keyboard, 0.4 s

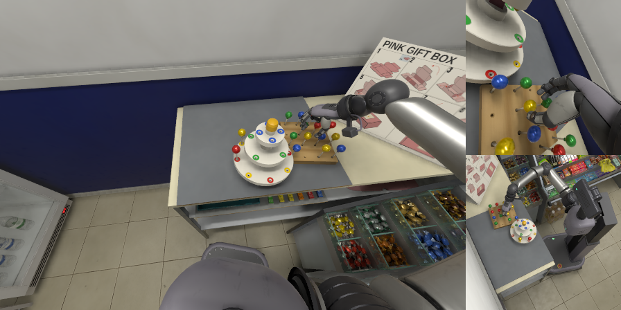R 252 398 361, 0 100 0, -65 0 76, 33, tips 12 17 104, 20 62 105, 6 62 106, -8 34 55. Base. Head 9 56. Camera 511, 0 83 55, 100 0 0

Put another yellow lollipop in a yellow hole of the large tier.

> f21 i2 x6 thumb 0 4 0 index 0 -4 0 middle 0 -5 0
